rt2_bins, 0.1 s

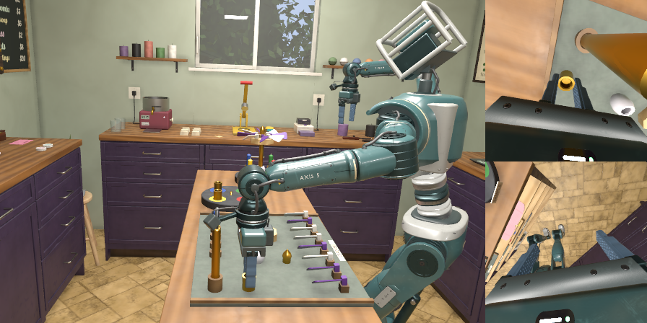R 383 -291 1139, 0 0 -100, 0 -100 0, 110. L 172 731 924, -2 1 -100, 65 -76 -2, 28. Base. Camera -249 1377 1368, 56 -80 -24, -81 -58 4

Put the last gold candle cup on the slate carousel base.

0 128 128 128 128 128 128 0 135 119 135 128 128 128 255 128 128 128
